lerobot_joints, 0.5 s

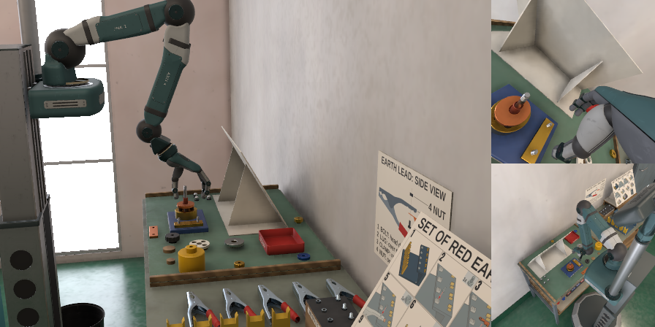R joints 10 67 135 -60 -5, 398 -47 133, 0 -6 -100, 100 -10 1, 68, tips 15 5 125, 24 89 126, 6 89 126. Torso joints 903. Base. Camera 237 -1801 685, 18 95 -25, 98 -19 -1
{"j1.pos": 9.9, "j2.pos": 67.1, "j3.pos": 135.2, "j4.pos": -59.8, "j5.pos": -5.4, "grip.pos": 71, "thumb_x.pos": 15.1, "thumb_y.pos": 5.3, "thumb_z.pos": 124.7, "index_x.pos": 23.9, "index_y.pos": 88.7, "index_z.pos": 125.8, "middle_x.pos": 6.3, "middle_y.pos": 88.8, "middle_z.pos": 125.7, "t1.pos": 902.8, "forward.pos": 0.0, "left.pos": 0.0, "turn_left.pos": 0.0}

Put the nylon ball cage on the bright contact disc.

{"j1.pos": 26.2, "j2.pos": 75.0, "j3.pos": 122.8, "j4.pos": -55.7, "j5.pos": -13.1, "grip.pos": 71, "thumb_x.pos": 15.2, "thumb_y.pos": 5.5, "thumb_z.pos": 124.7, "index_x.pos": 23.9, "index_y.pos": 88.9, "index_z.pos": 125.8, "middle_x.pos": 6.3, "middle_y.pos": 89.0, "middle_z.pos": 125.7, "t1.pos": 902.8, "forward.pos": 0.0, "left.pos": 0.0, "turn_left.pos": 0.0}
